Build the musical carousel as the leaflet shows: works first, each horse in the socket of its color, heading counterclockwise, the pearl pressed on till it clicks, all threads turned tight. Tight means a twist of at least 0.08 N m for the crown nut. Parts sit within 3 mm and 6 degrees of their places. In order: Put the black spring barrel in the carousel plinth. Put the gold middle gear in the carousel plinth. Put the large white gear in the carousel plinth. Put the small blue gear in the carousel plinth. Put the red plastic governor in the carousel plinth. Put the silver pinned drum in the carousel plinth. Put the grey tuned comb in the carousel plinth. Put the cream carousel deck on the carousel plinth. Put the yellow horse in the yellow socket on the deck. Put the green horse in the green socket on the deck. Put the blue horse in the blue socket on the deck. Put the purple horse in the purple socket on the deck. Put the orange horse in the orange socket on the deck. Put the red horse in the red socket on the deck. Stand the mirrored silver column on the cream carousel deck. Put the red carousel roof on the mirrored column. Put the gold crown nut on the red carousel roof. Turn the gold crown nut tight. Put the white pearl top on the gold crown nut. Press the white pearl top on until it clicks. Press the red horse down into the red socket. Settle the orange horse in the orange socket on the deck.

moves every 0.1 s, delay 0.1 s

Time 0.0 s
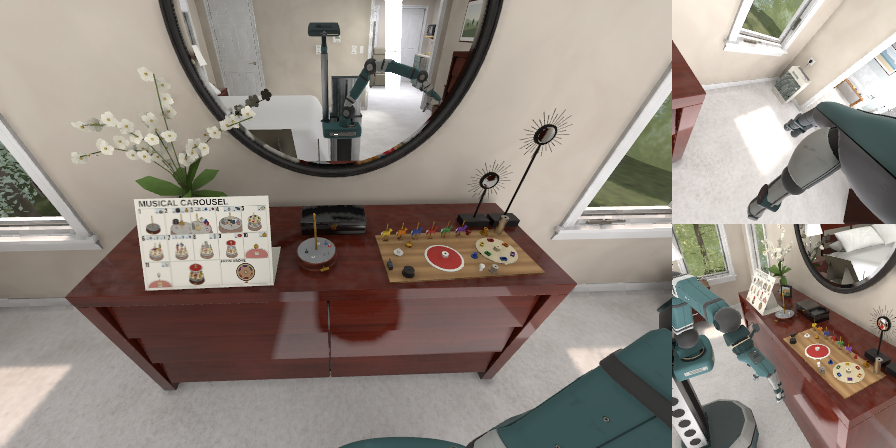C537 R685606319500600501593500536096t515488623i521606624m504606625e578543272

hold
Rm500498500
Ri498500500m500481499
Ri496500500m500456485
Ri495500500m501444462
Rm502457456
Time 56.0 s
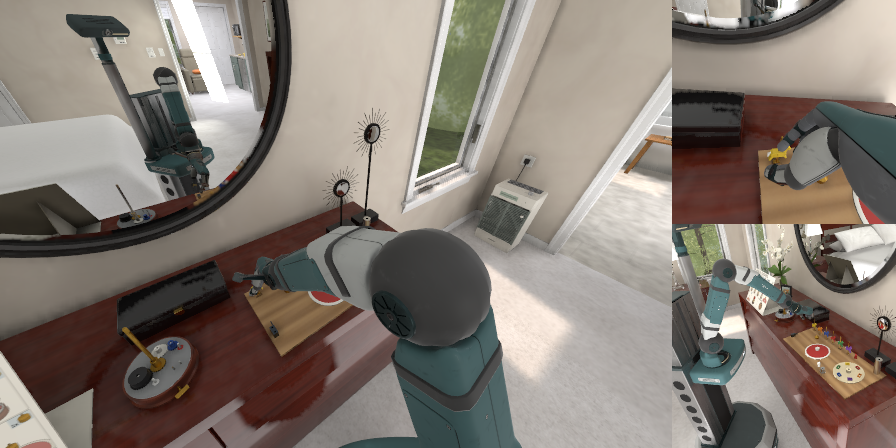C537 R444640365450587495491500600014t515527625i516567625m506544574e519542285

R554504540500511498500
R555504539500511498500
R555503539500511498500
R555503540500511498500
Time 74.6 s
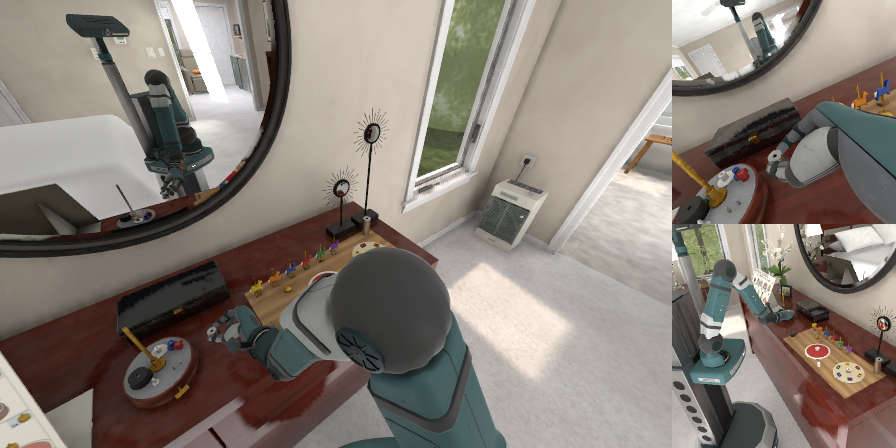C537 R426641330410544494493500600007t515532624i515562625m507545563e510543281

R448501462500488500500
R451504464500489500500
R462508472500492500500
R477512482500495501500
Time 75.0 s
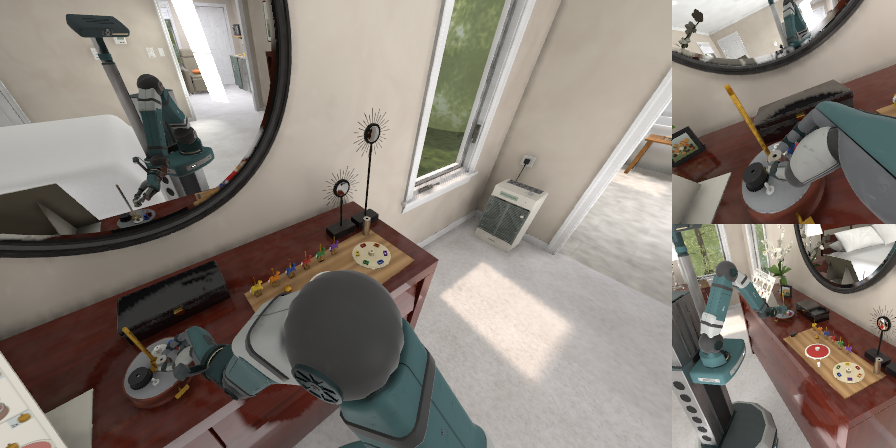C537 R404642315413545478476500597007t515532624i515562625m507545563e501547278

R489511491
R496506496
hold
R500500500500500500500
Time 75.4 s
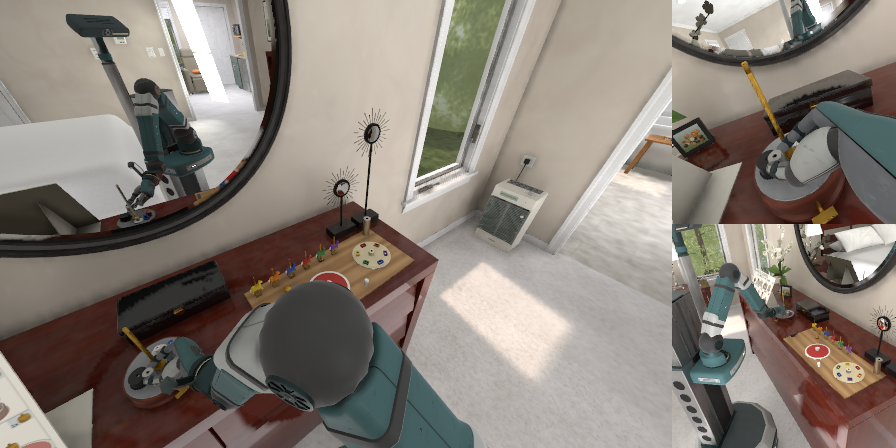C537 R397646310414544474471500596007t515532624i515562625m507545563e495551278

hold
R501500499
R501500498
R501502498
R500504499
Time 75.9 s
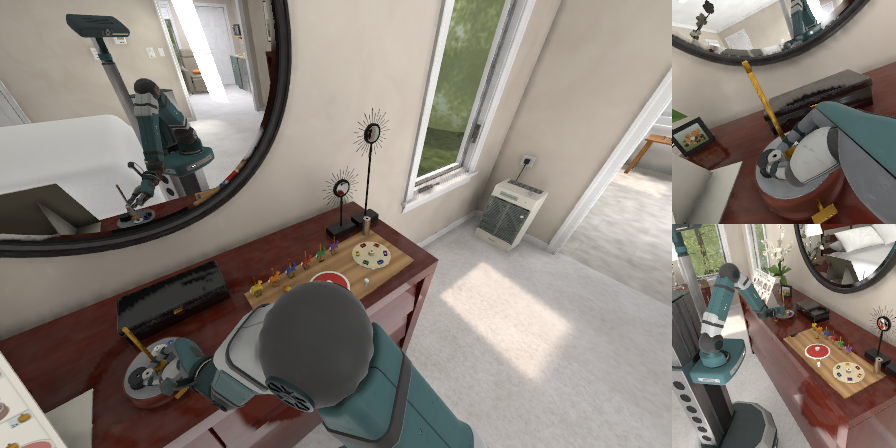C537 R397646309414544474471500596007t515532624i515562625m507545563e495551278

R500505500500500500500
R500505500
R500505500
R500505500
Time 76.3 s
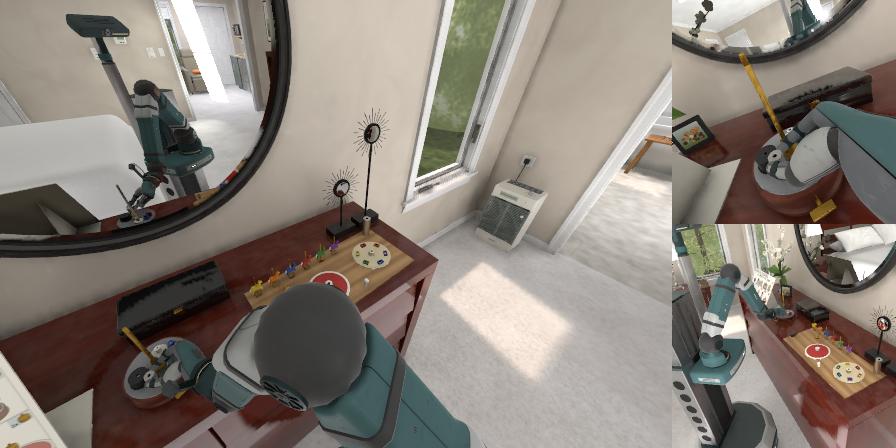C537 R397648309414544474471500596007t515532624i515562625m507545563e493552278

R501505500
R501506500
R500505500
hold
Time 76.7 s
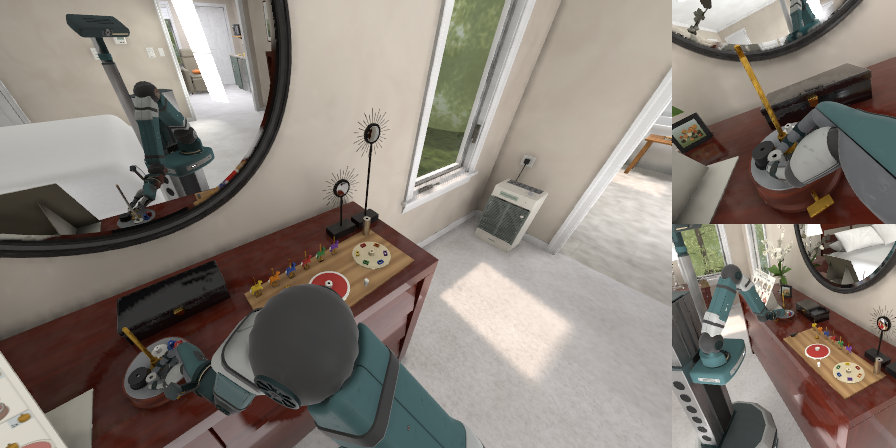C537 R398651309414544474471500596007t515532624i515562625m507545563e492553279

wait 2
Rt501505499i501495499
Rt500501500i500499500
Rt500498500i500502500
Rt500497500i500503500
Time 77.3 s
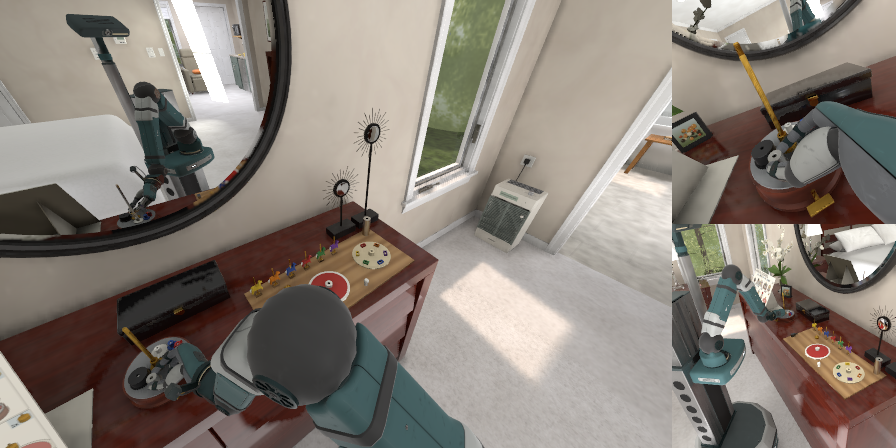C537 R397651309414544474471500596008t515532624i515563625m507545563e491554279

hold
Rt500499500i500501500
Rt500498500m500499505
Rm500498507
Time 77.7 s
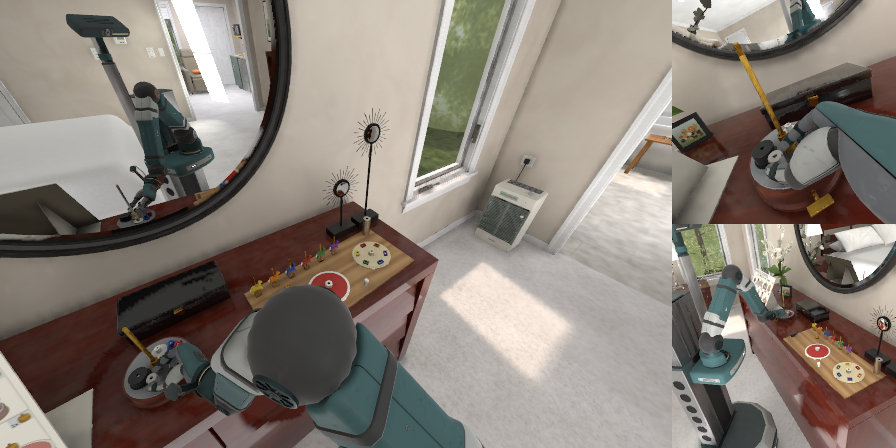C537 R397651309414544474471500596012t515529624i515566625m507545563e492554279

Ri500501500m499498508
Rm499500504
Rm499501504
R501497500m500500502
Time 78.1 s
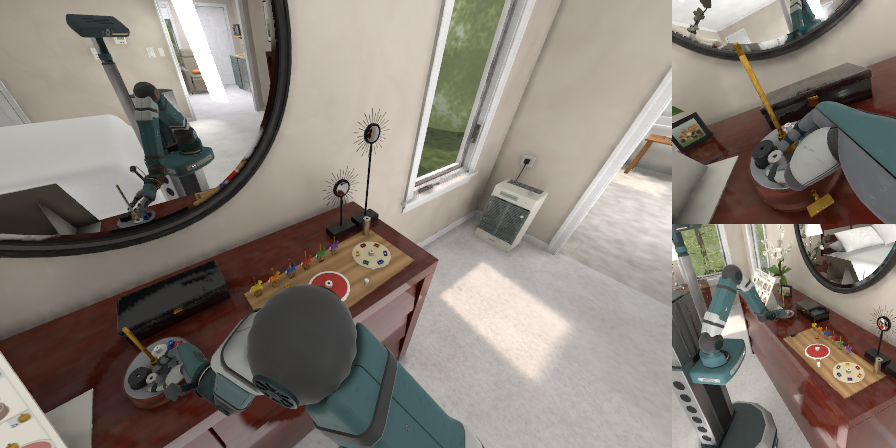C537 R397651309414544474471500596013t515528624i515567625m506543571e492554279

R501492500500500499500m500500502
R505489502502500497500m500500502
R511490504504499493500
R513493505504499491500
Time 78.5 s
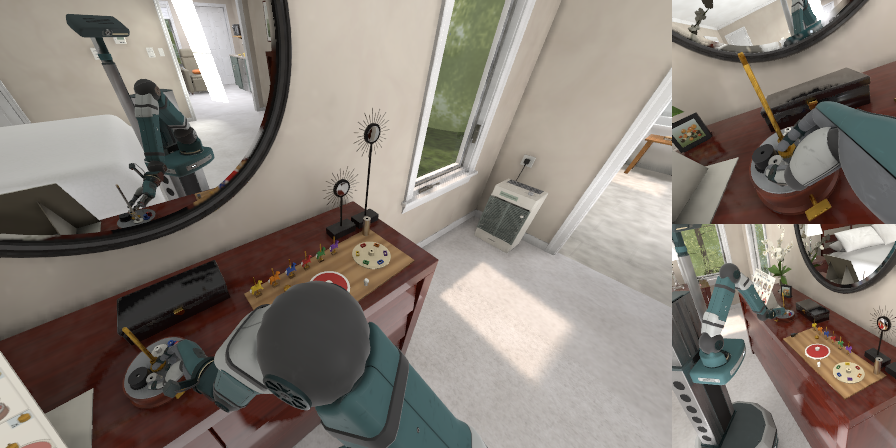C537 R399648310416547474471499596013t515527624i515567625m506543573e494551278

R511495503503499492500
R506497502502499495500
hold
hold
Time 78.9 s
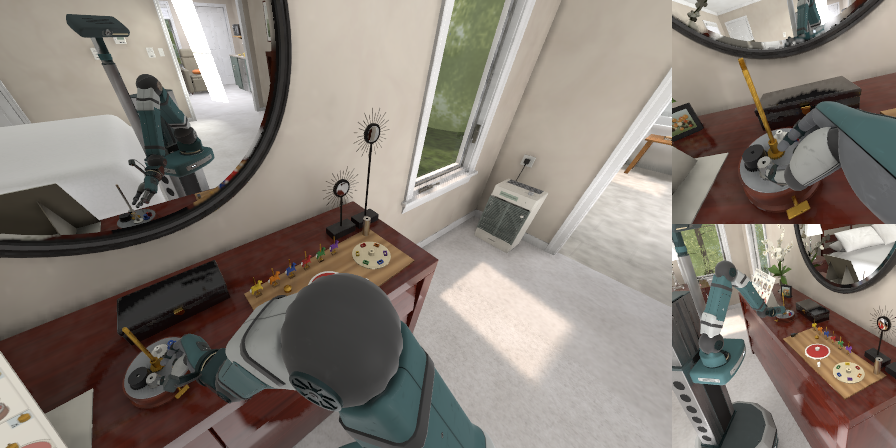C537 R403646311421556475469498595013t515527624i515567625m506543574e500547277

hold
Rt500497501i499503501m500501501
Rt500483502i499520500m499504511
Rt500461498i501542494m498527535
Rt500447487i503551486m498564539
Rt498455484i504539485m499579522
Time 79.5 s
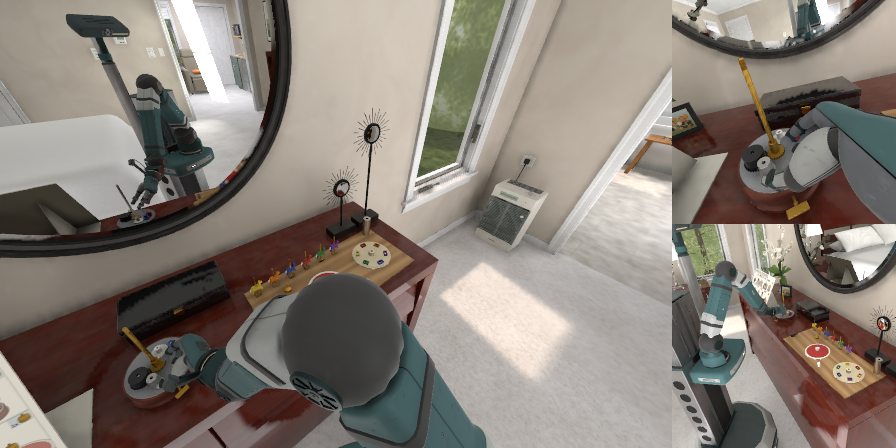C537 R403646311421556475469498595028t515518626i515578626m506545581e500547277

Rt499471483m500559502
Rt500487490i504511492
Rt501495494m500512494
hold
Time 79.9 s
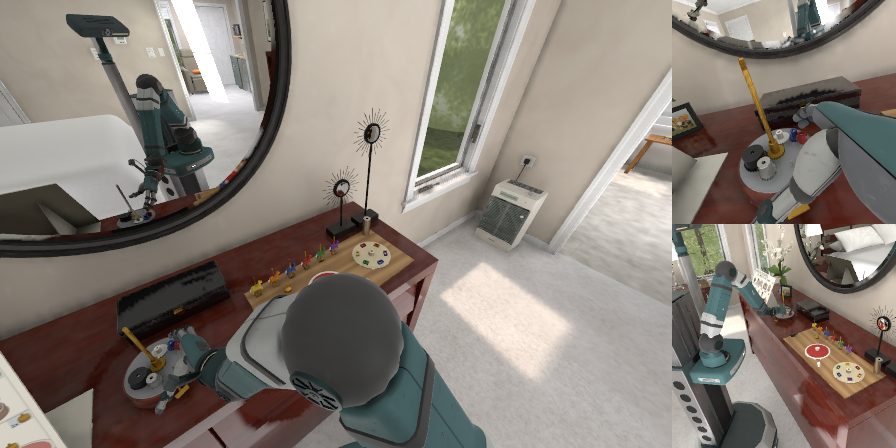C537 R403646311421556475469498595096t514465609i519625610m504624611e500547277

R504499501501500498500
R509499504502499494500
R518497507504498487500
R527496511507495480500
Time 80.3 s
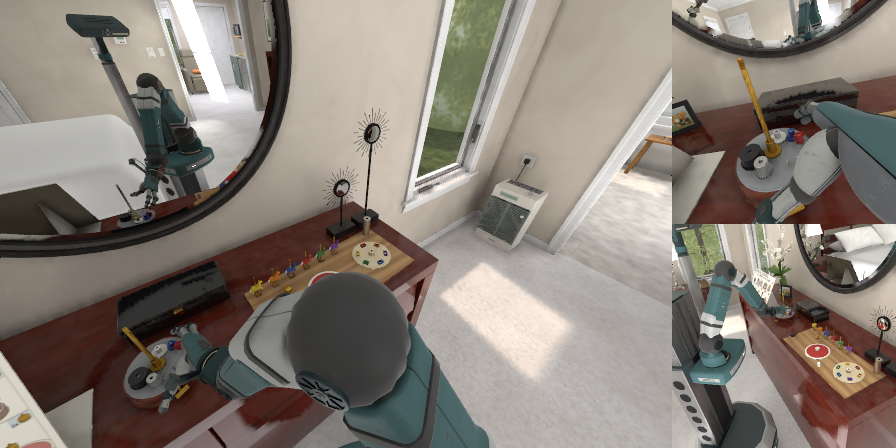C537 R404646311423558476469498595096t515464606i521629607m504630608e502546276

R535495514507493476500
R539495516506491473500
R540496517505489471500
R541496518503488471500
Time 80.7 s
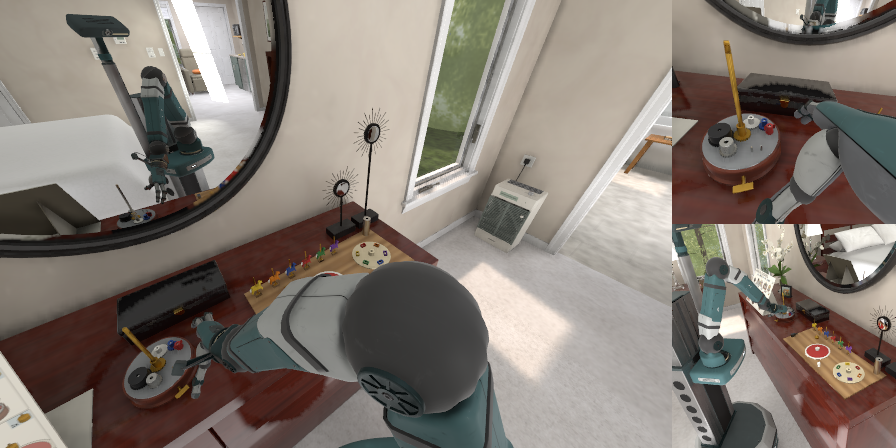C537 R420646317451584477459501591096t515464606i521629607m504631608e514540273

R542496519501486472500
R543497520499485473500
R544498521496484474500
R545498522493483475500
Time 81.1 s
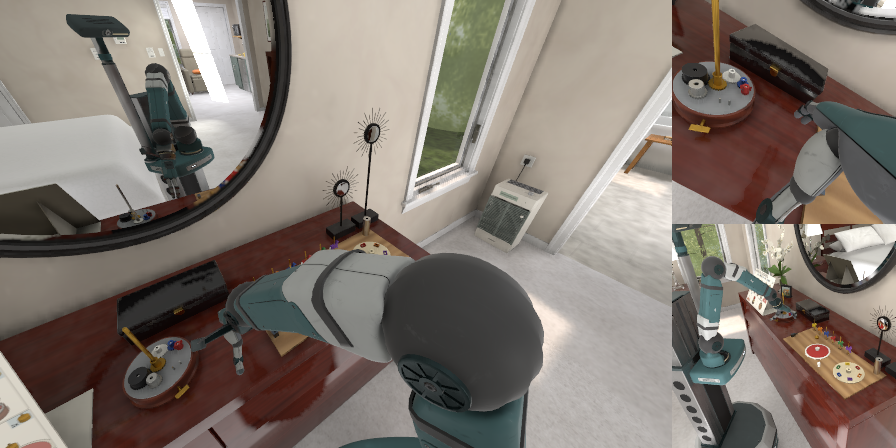C537 R437645323489596474447517583096t515464606i521629607m504631608e520538274

R544499521491483477500
R542499520489483480500
R536500517489486484500
R525500512491491489500
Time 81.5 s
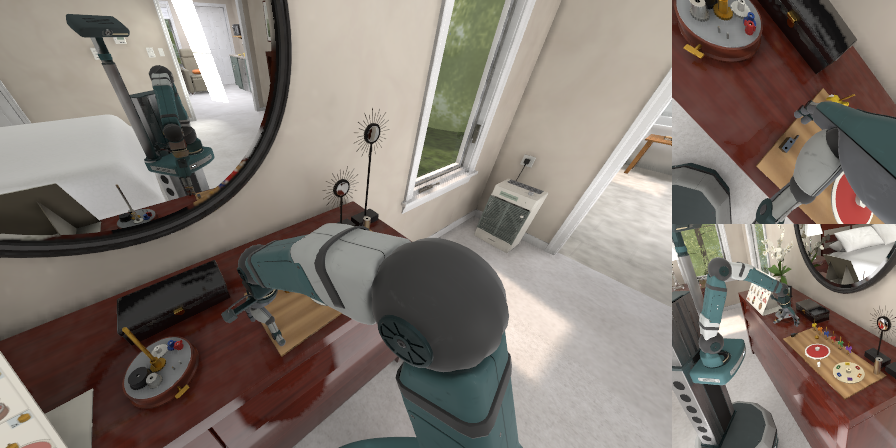C537 R460644332534587465439549562096t515464606i521629607m504631608e518540281

R514500507494495494500
hold
hold
hold
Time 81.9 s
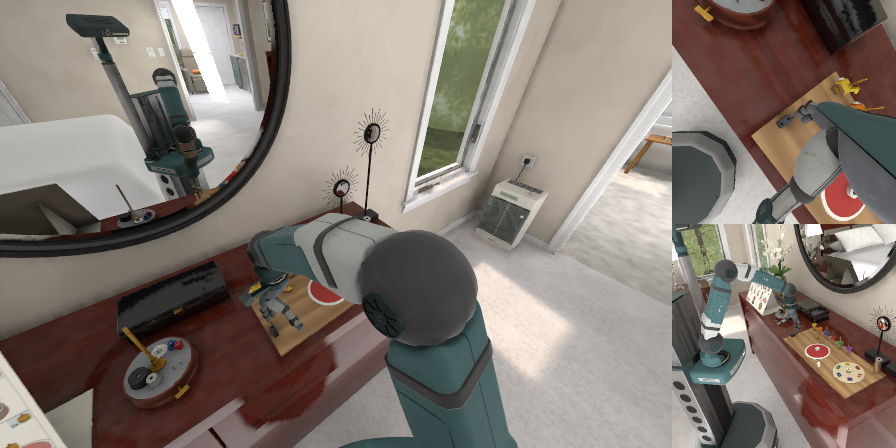C537 R468643335546580461439560552096t515464606i521629607m504631608e517542285

hold
R499506500
R499511499
R499513499500501500500
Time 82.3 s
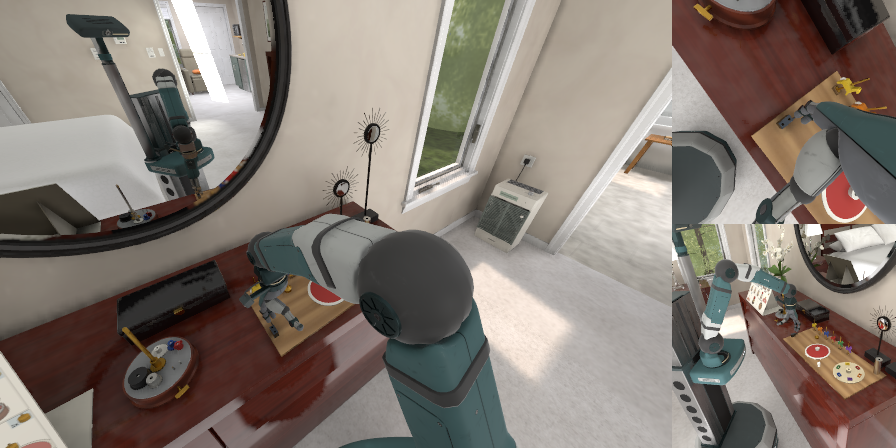C537 R468645335546580461439560552096t515464606i521629607m504631608e516543286

R500512499
R500510499
R500509500500499500500
R501506502500494500500
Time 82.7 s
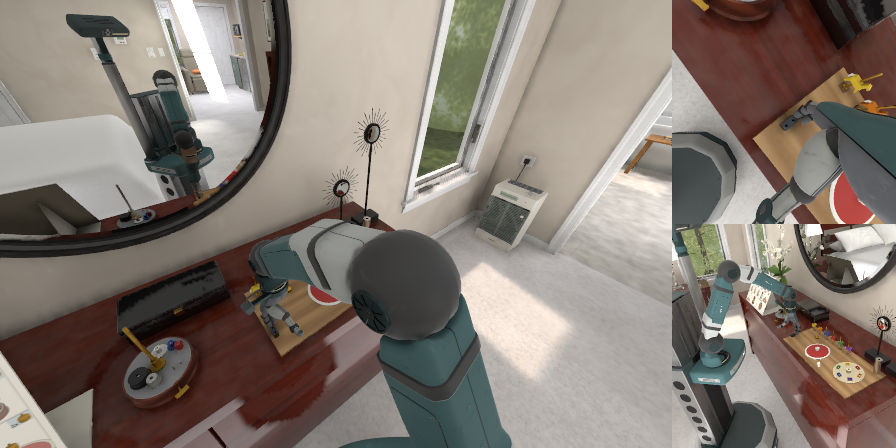C537 R467650335546580461440560552096t515464606i521629607m504631608e515544287

R503502505500488500500
R504499509500479500500
R505499513500471500500
R505500515500465500500
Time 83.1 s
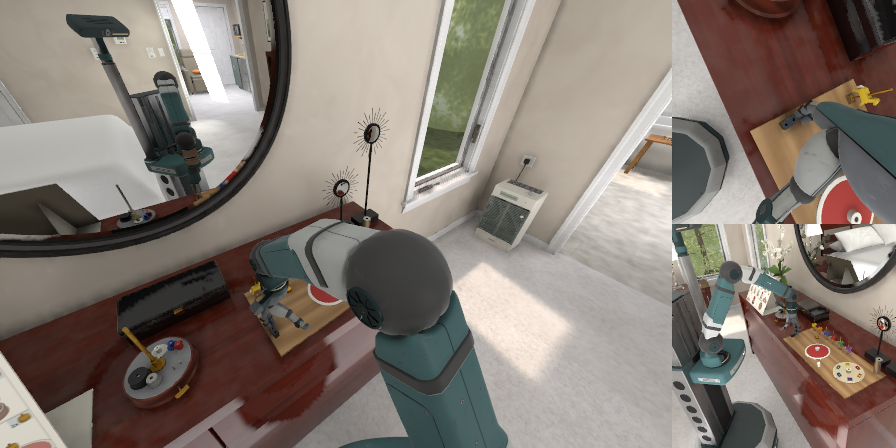C537 R469651338554580473429560535096t515464606i521629607m504631608e514545289

R503500516500462500500
R501500517500461500500
R499500517500461500500
R496500515500460500500
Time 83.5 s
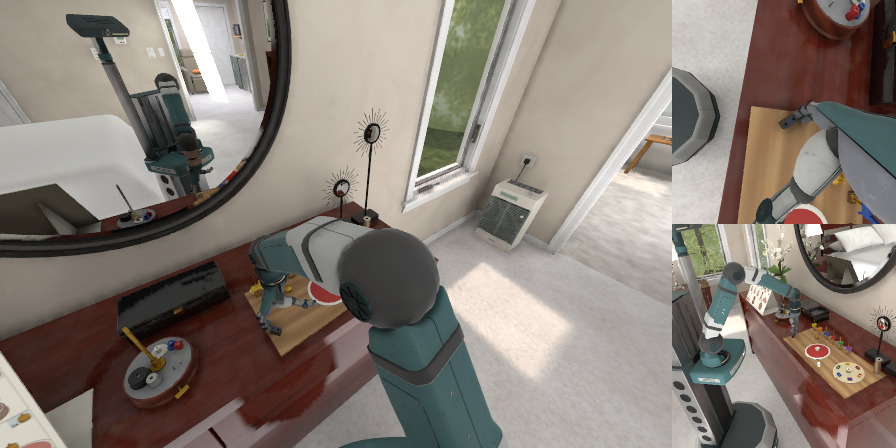C537 R470651345560580502420560497096t515464606i522629607m504631608e512547292

R493500513500461500500
R492500510500464500500
R492500508501468501500
R493500506501477501500
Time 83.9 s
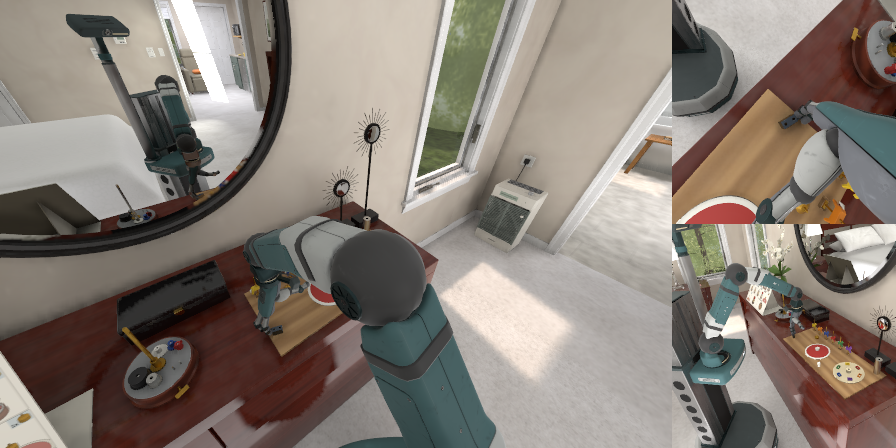C537 R467651352549580535436560453096t515464606i522629607m504631608e510549293

R495500503500485500500i499501499
hold
R499498501500498500500
R500491501
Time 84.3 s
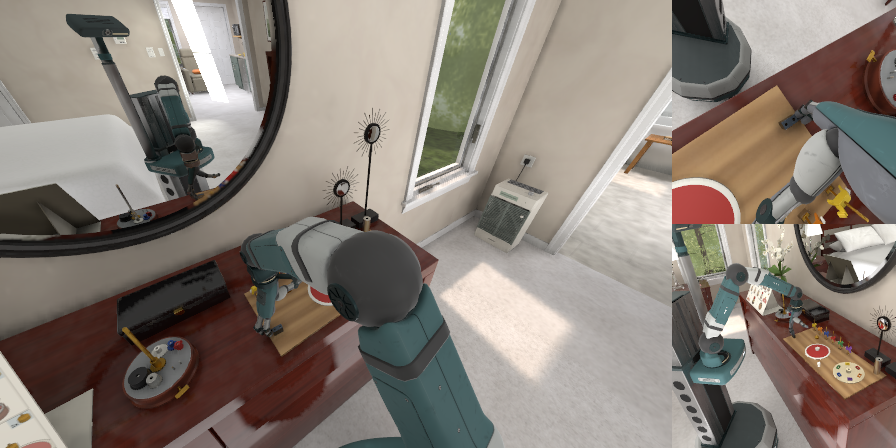C537 R465651355538580546449560438096t515464606i521630606m504631608e509549293

R500484500i500500501
R501482499
R501484500
R500490500
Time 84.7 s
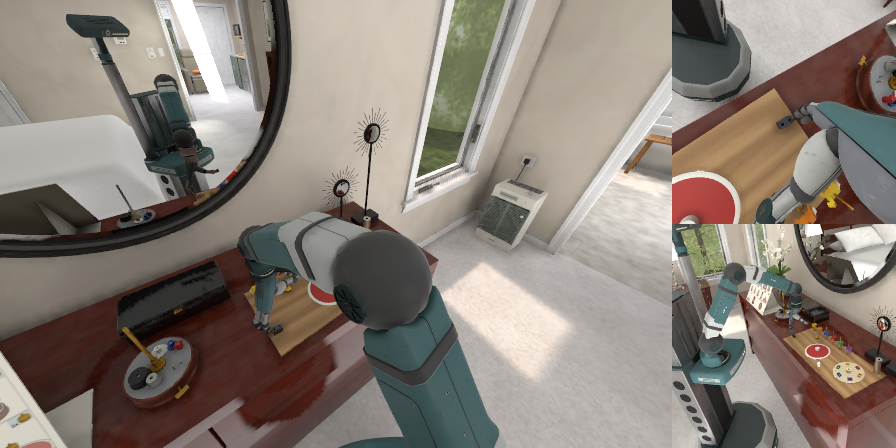C537 R465646355538580547449560438096t515464606i521631607m504631608e511547292

Ri500499500
R500500500
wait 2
Rt500502503i499497503m500492504
Rt503508508i497490509m500461508
